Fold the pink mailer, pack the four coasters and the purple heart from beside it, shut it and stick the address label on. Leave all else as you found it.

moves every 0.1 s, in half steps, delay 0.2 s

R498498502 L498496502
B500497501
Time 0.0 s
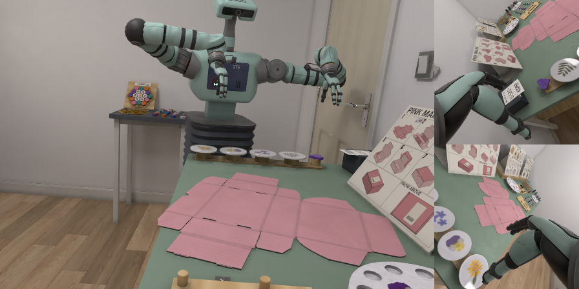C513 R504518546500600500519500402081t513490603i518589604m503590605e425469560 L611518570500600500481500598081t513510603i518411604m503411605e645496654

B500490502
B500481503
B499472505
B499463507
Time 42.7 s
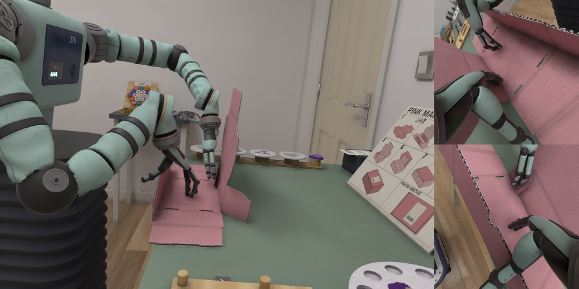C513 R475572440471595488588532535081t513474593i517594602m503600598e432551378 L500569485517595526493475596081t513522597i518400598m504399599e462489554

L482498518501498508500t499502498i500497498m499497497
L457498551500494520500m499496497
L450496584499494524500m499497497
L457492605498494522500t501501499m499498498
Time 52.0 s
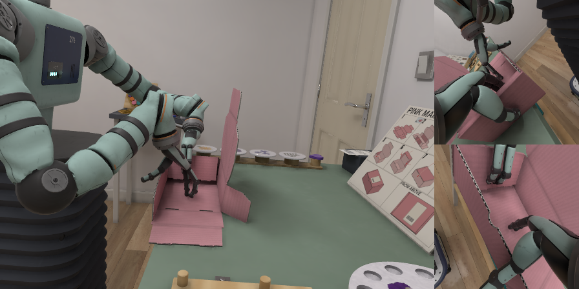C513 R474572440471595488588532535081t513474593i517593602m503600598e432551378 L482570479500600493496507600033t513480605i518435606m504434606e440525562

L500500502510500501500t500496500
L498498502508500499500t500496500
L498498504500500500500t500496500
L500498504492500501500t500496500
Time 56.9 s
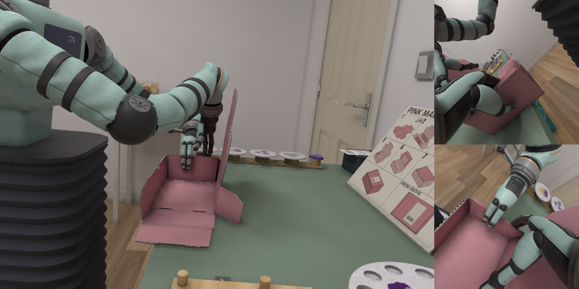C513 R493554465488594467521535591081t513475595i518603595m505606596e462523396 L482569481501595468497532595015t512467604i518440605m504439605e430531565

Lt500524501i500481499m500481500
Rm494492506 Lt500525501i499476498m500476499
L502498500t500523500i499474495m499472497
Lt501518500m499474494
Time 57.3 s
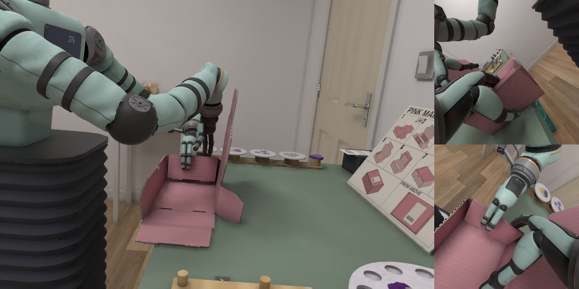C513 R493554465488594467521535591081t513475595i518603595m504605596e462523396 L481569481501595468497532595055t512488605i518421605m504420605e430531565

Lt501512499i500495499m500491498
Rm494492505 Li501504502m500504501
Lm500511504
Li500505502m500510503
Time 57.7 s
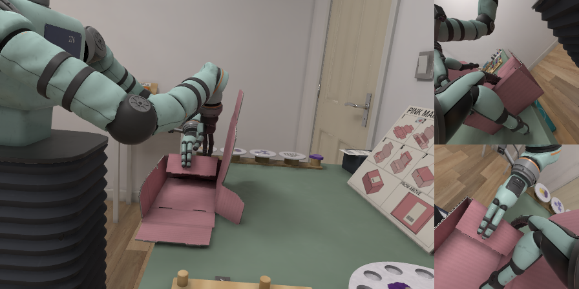C513 R492554465488594467521535591081t513475595i518603595m504605596e462523396 L482569481501595468497532595081t513506604i517406602m503401602e430531565

Li500505502m500507502
Rm495492505 Lm500506501
Li500502501m500506501
Rm495491505
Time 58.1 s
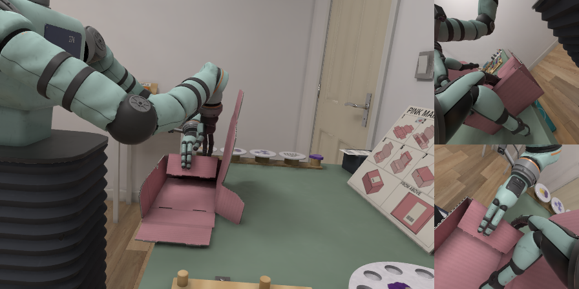C513 R492554465488594467521535591081t513475595i518603595m503605596e462523396 L482569481501595468497532595081t513507604i518411604m503410605e430531565

Lm500505501
Li500499500
R501514486
R498478478488506503500 Li500501500m500504500
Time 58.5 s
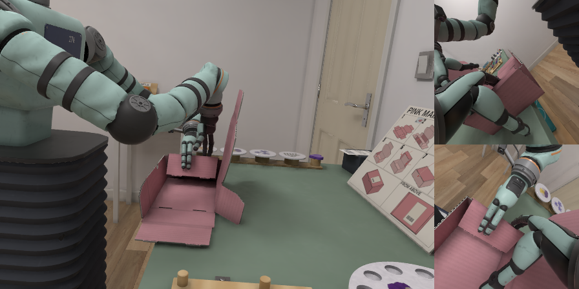C513 R493554465488594467521535591081t513475595i518603595m503604596e462523396 L482569481501595468497532595081t513507604i518411604m503412605e430531565

R490440463490508503500m495490506 L502492498502500500500
R474440428496512498500m498493503 L499460494510500501500i500502500m500505500
R460466392501516494500m503504498e482502389 L495428490520498500500i500501500
R459486374506518495500m504507496e459518376 L496428482532496501500m500501500
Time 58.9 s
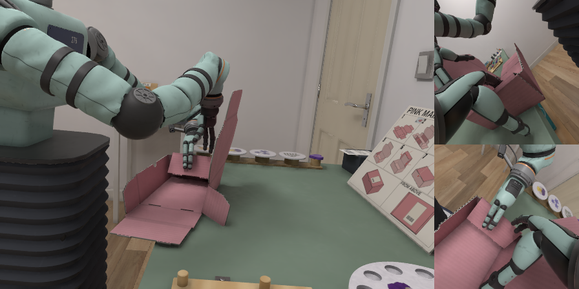C513 R491546456487593465526537589081t513475595i518603595m498596601e464519386 L483566481501596471497529596079t513507604i518416606m503415605e432528566

R464496371506516497500m505507496e445516379 L501446474538492502500i500498499m500498500
R476502370504514498500e434512386 L512462459530478503500m500498500
R484506369504512498500e425510395 L516476446521466504500
R492506370504510498500m500501499e422508406 L514494442510458503500
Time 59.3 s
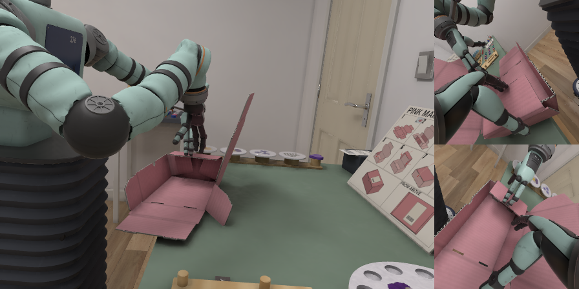C513 R484545425488595473539530587081t513475595i518603595m503603597e453523359 L484553474501600497484503599078t513507604i517418606m503415605e445515564

R501508371502510500500e421504420 L510514447502456500500
R513510374502504500500e431500441 L508544459500458500500
R532510380502498500500e448500461 L503572476500464500500
R560514399500488500500e487500491 L499590488498476498500t500496501
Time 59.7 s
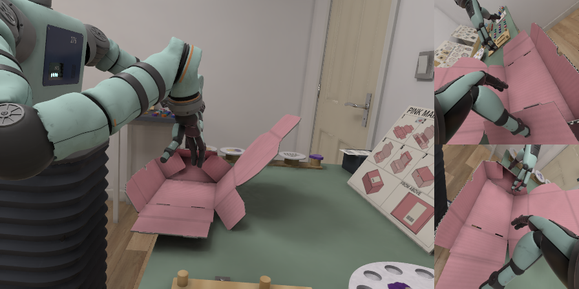C513 R485546401488596477543526586081t513475595i518603595m503604597e436524341 L487557465500600500457499590081t512510603i517418606m503415605e452519555

R588516422498476498500e530500521 L499596494496486498500t503490504
R608514460498466498500e568496551 L500566500498492500500t501496501
R614514498498462498500e591490577 L498536504t501499501
R596514548498466498500e588488593 L496518502
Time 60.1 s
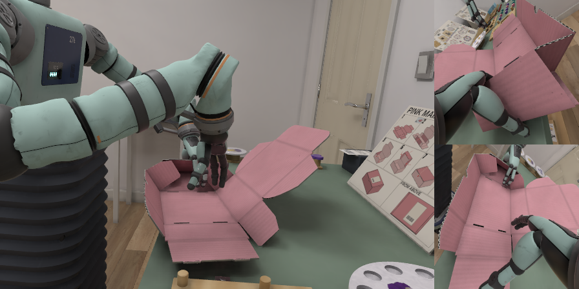C513 R507551384492597476524525594081t513475595i518603595m503604597e440523345 L488575463499600500445500584078t513507604i517418606m503415605e447530550

R570520589498472498500e575494599 L496516502i500495498
R543540602498480496500e548510592 L496516502i501495498
R524560596498490496500 L498514502502500502500i501494498
R510542557
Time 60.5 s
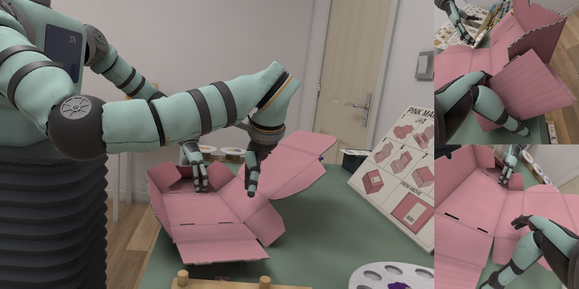C513 R520556399497597474507526596081t513475595i518603595m503604596e456522365 L487576463501600498445502584080t513508604i517417606m503414604e445531551

R502514518 Lt500498501i501495498m500501502
Li501495497
Li500494497
Li500494497
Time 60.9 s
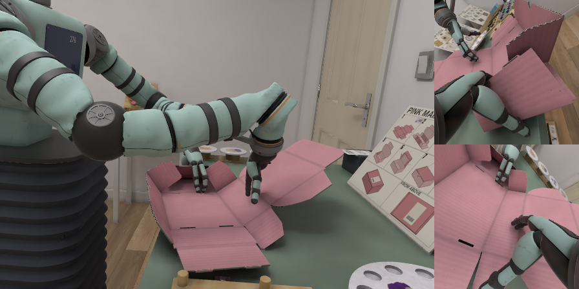C513 R522562407498596474506526596081t513475595i518603595m503604596e457524371 L487576463502600498445503584081t513508604i518416606m504414604e445531551

Li500495497m499501503
Lt500497501i500495497
R502500498 Li500495497
Li500499500
Li500501500
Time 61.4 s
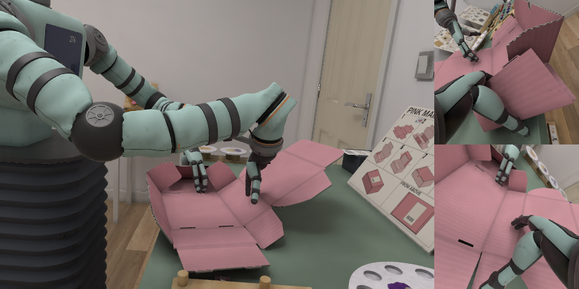C513 R522562407498596474506526596081t513475595i518603595m503604596e457524371 L487576463502600497445503584081t512507604i518413605m503414606e445531551

Lt500495502i500503501m500501501
Lt500492502i500504501m500502500
R496478496
R491442489
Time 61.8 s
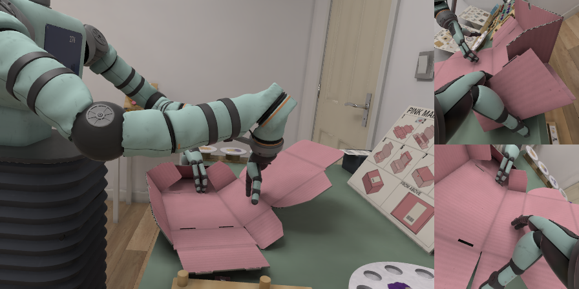C513 R522562407498596474506526596081t513475595i518603595m503604596e457524371 L487576463502600497445503584080t512508604i518416606m504413605e445531551

R486418477 L498510502
R484410459 L499508506505502506500
R488424445 L500508516504504504500
R493448436 L501508532504508504500t500494501i500502501m500505501
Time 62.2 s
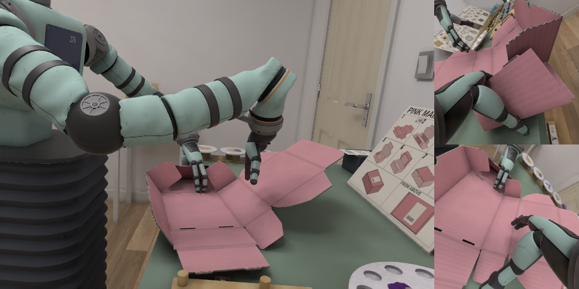C513 R519547402499596474507526596081t513475595i518603595m503604596e457518363 L487576463502600498446503584078t512505605i518416606m504412604e445531551

R497468448 L501506546504510504500t500497500m499506501
R498484478 L502506556504512504500t500498500i500503501
L501508550502512502500t500509498i500498499m499504501
R498496502 L499508528t500510498
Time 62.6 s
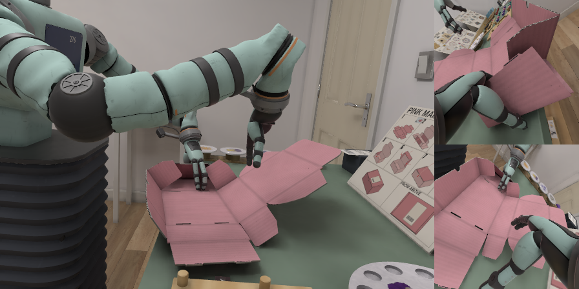C513 R519539391498597474507526596081t513475595i518603595m503604596e456513357 L488576471501600499453502588073t513499606i518416606m504411604e443526558

Lt499511497m499505501
Lt499507498m499507501
L498506504t500502500i500498499
Lt500498501m499508502
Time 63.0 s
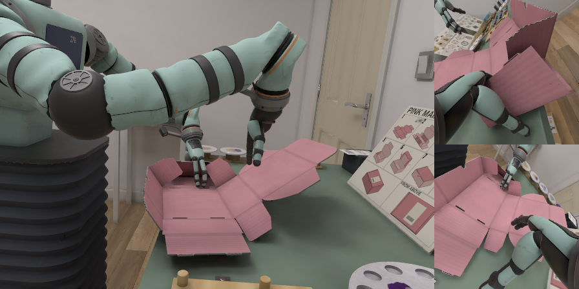C513 R519539391498596474506526596081t513475595i518603595m503604596e456513357 L488576474502600498455503589081t512510603i518416606m504411604e442525560

Li500497498m499509502
R498496504 Li500497498
Li500497498m499510502
Li500497498m499510502
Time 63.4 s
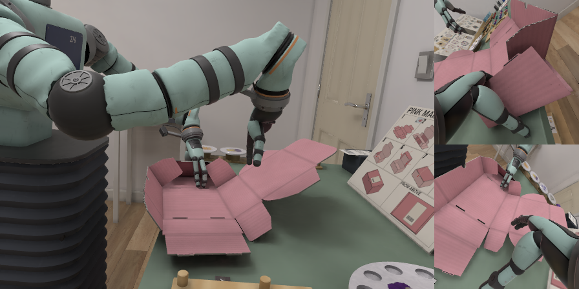C513 R519539391498596474506526596081t513475595i518603595m503604596e456513357 L488576474502600498456503590081t513508604i518416606m504411605e443525560

R498498502 Li500496497m499511502
Li500494496
L497508508i501494496m499512501
L498508516504502504500i500499500
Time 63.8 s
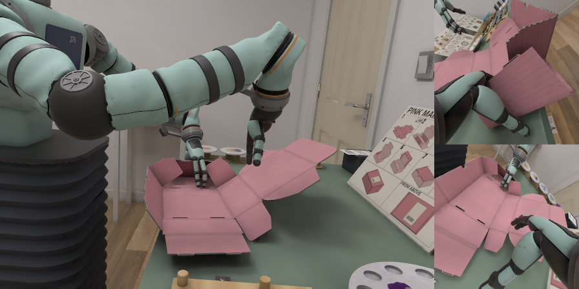C513 R519539391498596474506526596081t513475595i518603595m503604596e456513357 L488576474502600498456503590081t513507604i518412603m503412605e442525560

L498508520i500503502m500512501
Li500504503
Lm500511502
L498498500500500500500m500511502
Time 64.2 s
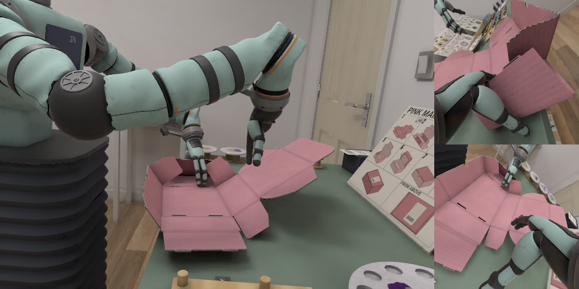C513 R519539392498596474506526596081t513475595i518603595m503604596e456513357 L488576476502600498457502590081t513507604i518413605m503414605e442524561

hold
L498500502i500501500
Lm500503500
Lm501502500
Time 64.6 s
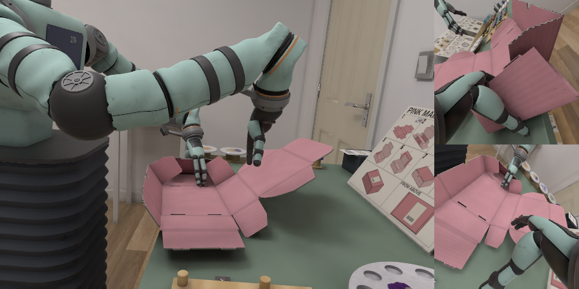C513 R519539392498596474506526596081t513475595i518603595m503604596e456513357 L488575476502600497457503590078t513507604i518414605m503420606e442524561

L496502504m501501500
L497506526502506504500m501500500
R496494500 L498512557507514505500m500499500
R496494502 L499512566507516505500m500501500
L500512562504514504500
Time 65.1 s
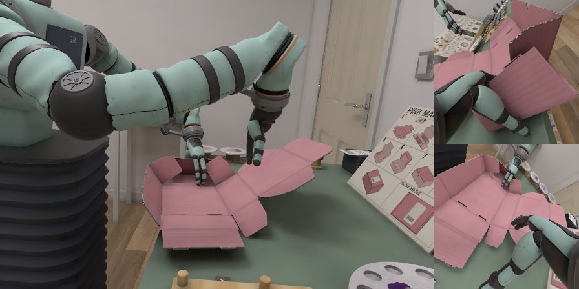C513 R519539391498597474506526596081t513475595i518603595m503604596e456513357 L488575479501600498460502592080t513507604i518415605m504416605e441521564

L501510552502512504500m499508502
L502510542504508504500m499510502
L501508526504504504500m499512502
L497508514m498515503
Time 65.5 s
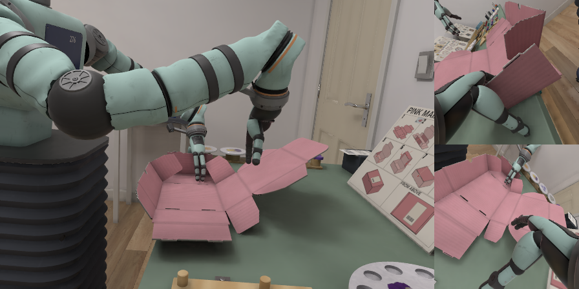C513 R518539392498596474506526596081t513475595i518603595m503604596e456513357 L489576491501600498470502595081t513507604i518414605m505408604e438517569

Lm499516503
L499508508506500501500i500502501m499517503
Lm499518503
Lt500502499i500499500m499516503
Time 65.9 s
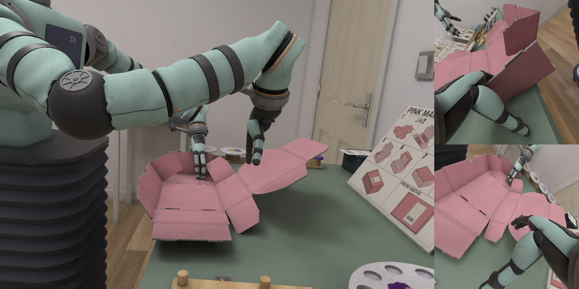C513 R518539391498597474506526596081t513475595i518603595m503604596e456513357 L489576492501600499471502596081t513507604i518414605m504408604e438516570

L495504509t500508497i500492497m498510502
L491494507t500513494i500482491m498503498
L484472500t500514493i500486492m499497495
L479446490i500492494m500491494
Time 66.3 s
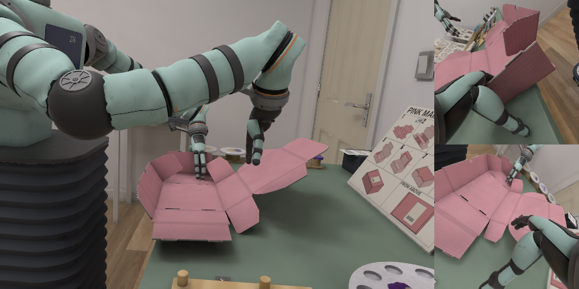C513 R519539392498597474506526596081t513475595i518603595m503604596e456513357 L488575493501600499471501596081t513511603i518410604m503411605e437515570

L478424482t498504497m501488495
L483412474t500501498m501490497
L489408469
L494410464
